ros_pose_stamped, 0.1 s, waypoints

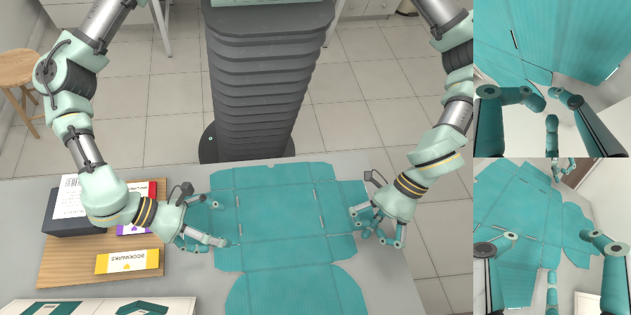R 584 -169 93, 22 82 -53, 97 -22 7, 99, tips 0 -60 147, 49 28 147, -49 28 147. L 611 201 38, 44 -37 -82, -51 65 -57, 9, tips 0 0 147, 16 -9 109, -16 -10 108. Base. Camera 708 -139 697, -46 5 -89, 10 100 1
right_pose: {position: {x: 0.5836, y: -0.1692, z: 0.0934}, orientation: {x: -0.671, y: -0.561, z: -0.397, w: 0.278}}
right_gripper: {position: 0.0995}
right_thumb: {thumb_x: 0.0000, thumb_y: -0.0602, thumb_z: 0.1471}
right_index: {index_x: 0.0490, index_y: 0.0282, index_z: 0.1470}
right_middle: {middle_x: -0.0490, middle_y: 0.0282, middle_z: 0.1470}
left_pose: {position: {x: 0.6115, y: 0.2013, z: 0.0384}, orientation: {x: -0.329, y: 0.895, z: -0.261, w: 0.150}}
left_gripper: {position: 0.0091}
left_thumb: {thumb_x: 0.0000, thumb_y: 0.0002, thumb_z: 0.1470}
left_index: {index_x: 0.0162, index_y: -0.0091, index_z: 0.1087}
left_middle: {middle_x: -0.0163, middle_y: -0.0095, middle_z: 0.1082}
base: {forward: 0.0000, left: 0.0000, turn_left: 0.000}

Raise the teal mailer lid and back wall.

right_pose: {position: {x: 0.5859, y: -0.1678, z: 0.0845}, orientation: {x: -0.670, y: -0.565, z: -0.400, w: 0.269}}
right_gripper: {position: 0.1005}
right_thumb: {thumb_x: 0.0000, thumb_y: -0.0584, thumb_z: 0.1469}
right_index: {index_x: 0.0501, index_y: 0.0285, index_z: 0.1467}
right_middle: {middle_x: -0.0501, middle_y: 0.0285, middle_z: 0.1467}
left_pose: {position: {x: 0.6116, y: 0.2012, z: 0.0386}, orientation: {x: -0.329, y: 0.894, z: -0.265, w: 0.151}}
left_gripper: {position: 0.0085}
left_thumb: {thumb_x: 0.0000, thumb_y: 0.0005, thumb_z: 0.1467}
left_index: {index_x: 0.0163, index_y: -0.0098, index_z: 0.1089}
left_middle: {middle_x: -0.0164, middle_y: -0.0096, middle_z: 0.1081}
